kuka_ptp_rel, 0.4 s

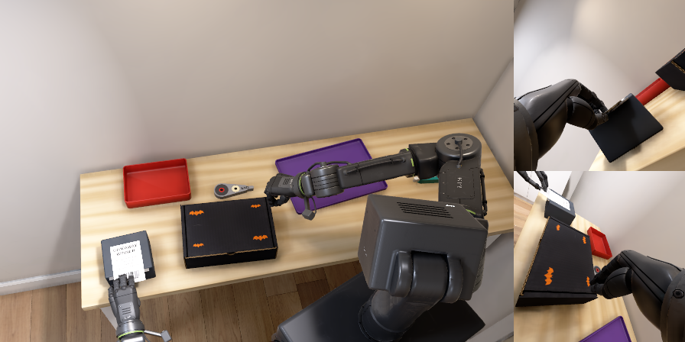R joints 66 56 -92 120 35 -44 49, 474 -126 953, 9 6 -99, 82 56 11, 0, tips 12 34 105, 18 42 105, 3 41 105, -10 43 102, -23 44 92. L joints -11 36 -14 88 18 24 13, 504 282 881, 80 -23 -55, -53 16 -83, 0, tips 13 -34 104, 18 -44 105, 3 -45 105, -11 -43 103, -23 -42 92. Torso joints 814. Base. Camera -7 291 2054, 45 -33 -83, -54 -84 4

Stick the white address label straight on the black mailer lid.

R: PTP_REL {A1 -0.08, A2 0.24, A3 0.05, A4 0.45, A5 -0.30, A6 -0.15, A7 0.22}
L: PTP_REL {A1 -7.06, A2 2.57, A3 6.35, A4 11.91, A5 1.99, A6 -6.13, A7 -0.43}
L: SET_ring({ring_x -0.2, ring_y 1.3, ring_z -0.7})
L: SET_little({little_x 0.0, little_y 1.2, little_z 0.0})
